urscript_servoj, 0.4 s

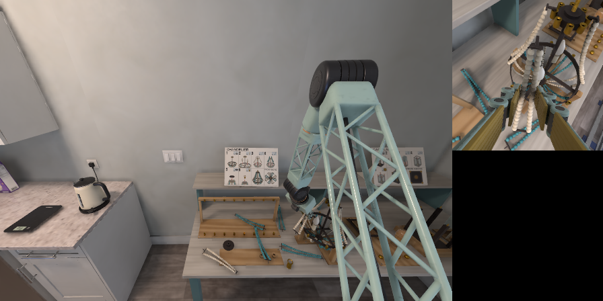R joints 12 46 123 -118 28 -17, 745 -292 281, 29 -48 -83, -86 -51 0, 30. Torso joints 311. Base. Camera 72 209 1026, 91 -1 -42, -1 -100 0
servoj([0.2070, 0.7964, 2.1510, -2.0533, 0.4837, -0.3032])
rq_move(211)
set_torso([0.311])
set_base([0.000, 0.000, 0.0000])

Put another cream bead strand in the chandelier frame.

servoj([0.2930, 0.8083, 2.0993, -1.9589, 0.5012, -0.3600])
rq_move(255)
set_base([0.000, 0.000, -0.0003])
